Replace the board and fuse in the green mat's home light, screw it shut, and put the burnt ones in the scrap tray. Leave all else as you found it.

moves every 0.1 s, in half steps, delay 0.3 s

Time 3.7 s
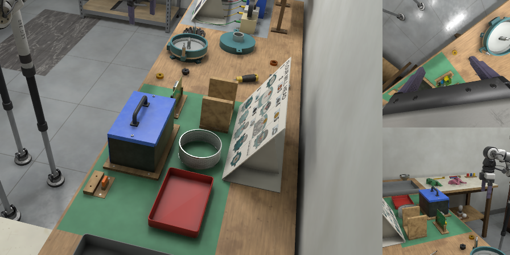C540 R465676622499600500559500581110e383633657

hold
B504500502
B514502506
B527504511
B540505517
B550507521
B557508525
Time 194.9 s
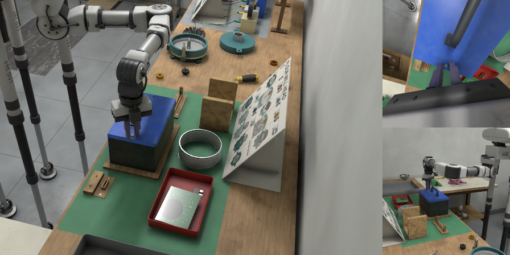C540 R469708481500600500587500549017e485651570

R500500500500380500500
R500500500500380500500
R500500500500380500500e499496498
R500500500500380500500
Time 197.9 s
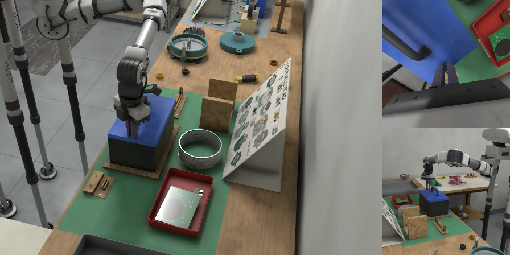C540 R469708481500600501573501431008e480629569

R500500500500596500500e509528504
R502500499500616500500
R502500499500614500500
R502500499500586500500
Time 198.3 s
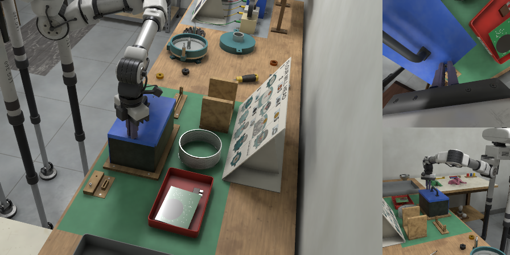C540 R469708481500600501561501421008e481630569

R502500499500556500500
R502500499500542500500
R500500500498540501500
R502500499498540501500
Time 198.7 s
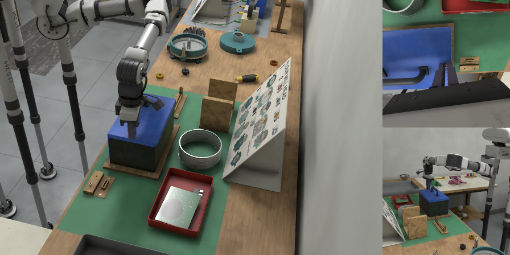C540 R469708481500600501489501401008e482635570

R502500499500546500500
R502500499499572498500
R502500499499602498500
R502500499500616500500
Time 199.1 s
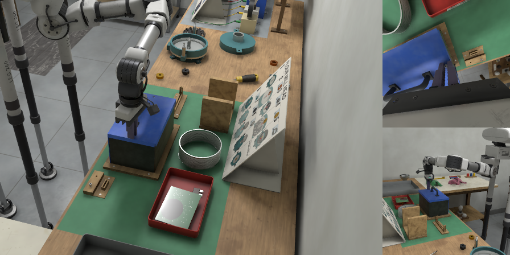C540 R469708481499600501458500409008e483637570

R500500500500620500500
R500500500500620500500
R502500499500620500500
R502500499500620500500
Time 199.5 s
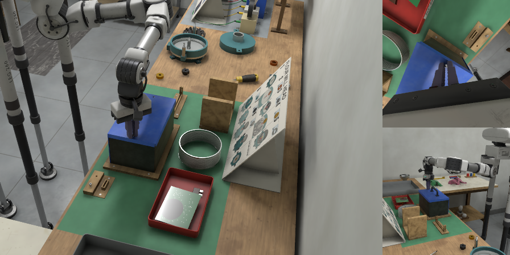C540 R469708481500600501410500455008e483640570

R502500499500616500500
R500500500500588500500
R500500500500556500500
R500500500500542500500e501514498
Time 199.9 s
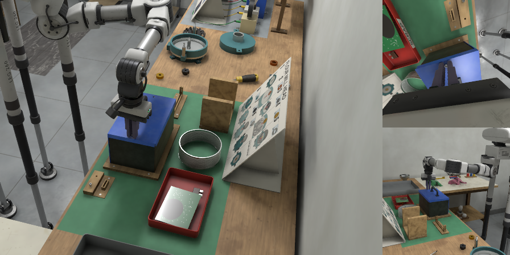C540 R469708481500600501409500542008e484643570

R502500499500540500500
R502500499500540500500
R500500500500544500500
R500500500500572500500
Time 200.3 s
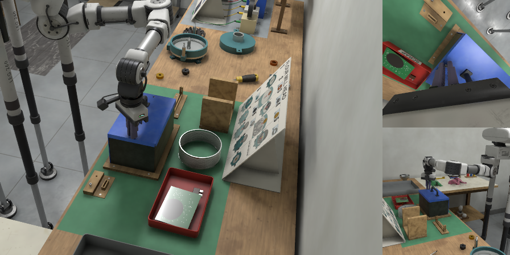C540 R469708481500600501441499581008e484646570

R500500500500598500500
R500500500500584500500
R500500500500556500500
R500500500500542500500
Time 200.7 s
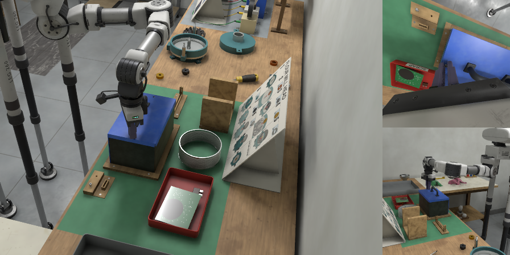C540 R469708481500600501477499597008e485647570

R500500500500500500500
hold
hold
hold
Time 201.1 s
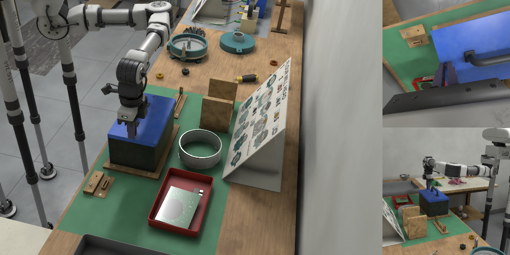C540 R469708481500600501526499596008e485649570

hold
R500500500500508500500
R500500500500546500500
R500500500500588500500
R500500500500610500500
